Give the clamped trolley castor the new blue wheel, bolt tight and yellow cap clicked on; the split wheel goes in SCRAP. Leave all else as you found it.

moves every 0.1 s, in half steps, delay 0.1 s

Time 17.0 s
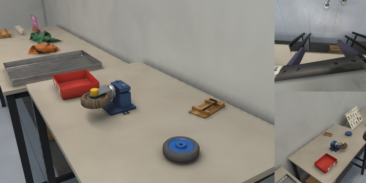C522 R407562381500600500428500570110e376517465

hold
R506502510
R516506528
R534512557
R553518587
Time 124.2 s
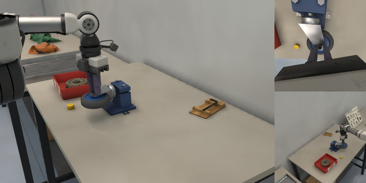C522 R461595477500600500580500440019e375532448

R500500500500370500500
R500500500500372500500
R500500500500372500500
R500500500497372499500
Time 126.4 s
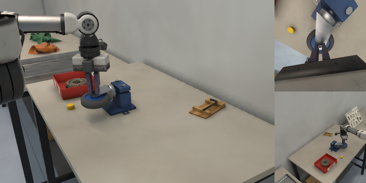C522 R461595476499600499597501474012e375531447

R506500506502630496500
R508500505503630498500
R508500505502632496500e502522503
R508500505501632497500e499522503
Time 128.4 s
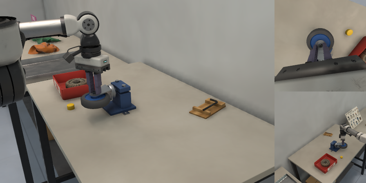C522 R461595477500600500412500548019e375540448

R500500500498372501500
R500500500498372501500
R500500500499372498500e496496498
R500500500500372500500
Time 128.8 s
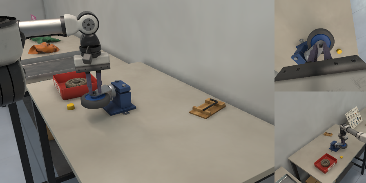C522 R461595477500600500407500464019e375538448

R500500500500370500500
R501502497500372500500
R499500498499372498500
R500500500499372498500
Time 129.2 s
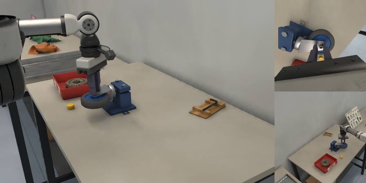C522 R461595477500600500470500405019e375536448

R501500502499370498500e503492501
R500500500498372501500
R500500500498372501500
R500500500500372500500
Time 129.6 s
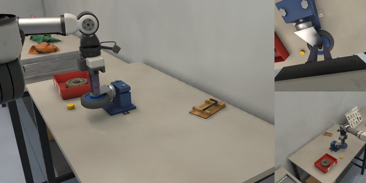C522 R461595477500600500556500417019e375534448

R500500500500370500500
R499500498499372498500e501490497
R500500500499372498500
R500500500500372500500
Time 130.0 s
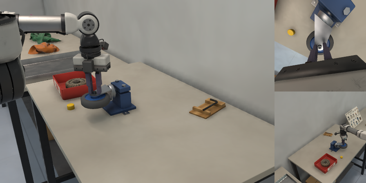C522 R461595477500600500600500492019e375530447

R500500500498370501500
R502500499498372501500
R500500500500380500481e503482498
R500500500500422500500
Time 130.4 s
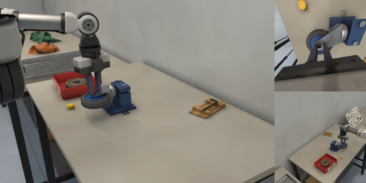C522 R461595477500600500569500573019e375526447

R500500500500466500500
R500500500
hold
hold
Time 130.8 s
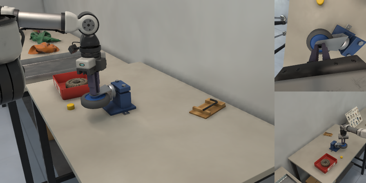C522 R461595477500600500539500592012e376525447

R501500502500510500500
R501500502502552499500
R502500503502596499500
R502500503502624499500
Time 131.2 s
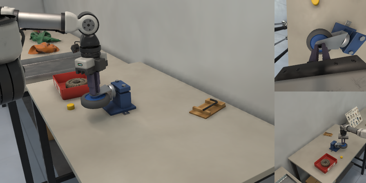C522 R461595477500600500558500581012e375525447

R502500503502630499500e498526504
R502500503502632499500
R503500505502630499500
R503500505502630499500
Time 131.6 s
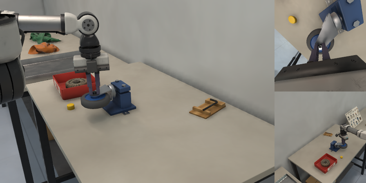C522 R461595476499600500600501507012e375530447

R505500504501632497500
R506500506501632497500
R506500506502632496500e498522501
R506500506502630496500e498522501
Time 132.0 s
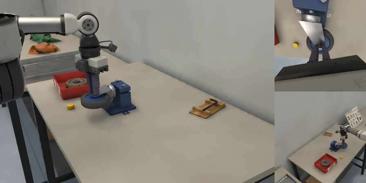C522 R460595476499600499568500427012e375532448

R507500503502630496500e498522501
R507500503502632499500
R505500501502632499500
R504500502502632499500
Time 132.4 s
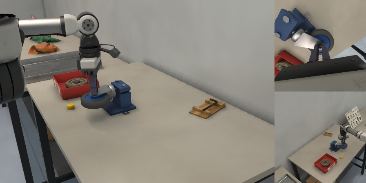C522 R461595477499600500485500401012e374536448

R504500502501632497500
R504500502501632497500
R504500502502630499500e501518502
R504500502502630499500
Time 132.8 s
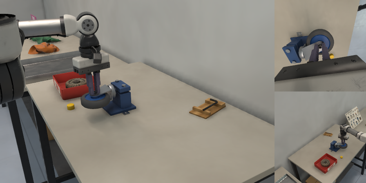C522 R461595477500600500413500450012e374537448

R504500502502632499500
R504500502502632499500
R504498502502622499500
R504498502502582499500
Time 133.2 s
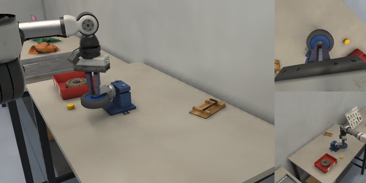C522 R461595477499600500407500536012e374540448

hold
hold
hold
R504498502501524497500
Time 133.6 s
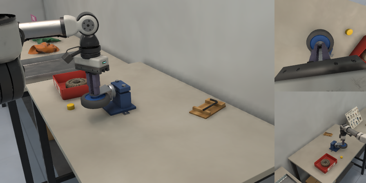C522 R461595477499600500418499558012e374540448

R504498502501548497500
R503500501502560499500
R503500501502556499500
R503500501502538499500e500508500
